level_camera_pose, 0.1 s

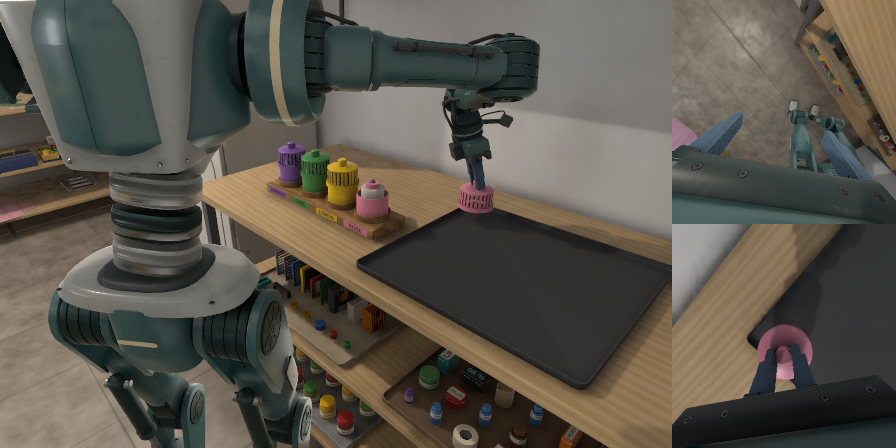R 330 400 998, 29 96 3, 12 -1 -99, 21. L -510 245 976, 0 100 0, 99 0 -17, 110. Base. Camera 502, -1 45 89, 100 2 0
R582600500529596503512499401021 L373561494500600500599500483110 B500500500

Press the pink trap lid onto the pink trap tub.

R571593499529596503512499401000
